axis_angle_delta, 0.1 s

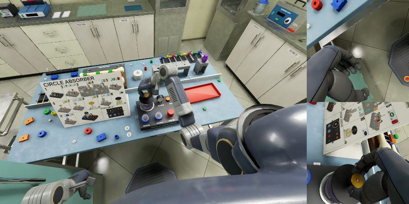R 521 -116 160, 0 -1 -100, 60 80 -1, 22, tips 16 28 124, 24 65 126, 6 66 125, -10 41 57, -21 40 53. L 157 252 93, -47 0 -88, -88 0 47, 40, tips 15 -19 124, 21 -74 125, 4 -74 126, -12 -75 122, -27 -77 109. Base. Head -18 56. Camera 99 -22 738, 53 -17 -83, -31 -95 0

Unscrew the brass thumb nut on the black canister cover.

right position: 0.1 -0.1 0.0; rotation: 0.02 0.00 1.00 25.5; gripper: 0.8; thumb: 0.1 1.4 -0.4; index: -0.1 -0.8 -0.2; middle: 0.0 -0.7 -0.3; ring: -0.1 0.1 -0.1; little: 0.0 0.1 -0.2
left position: 0.0 0.0 0.0; gripper: 4.0; thumb: 0.0 0.1 0.0; index: 0.0 0.1 0.0; middle: 0.0 0.0 0.0; ring: 0.0 0.0 0.0; little: 0.0 0.0 0.0
base: 0.0 0.0 0.0
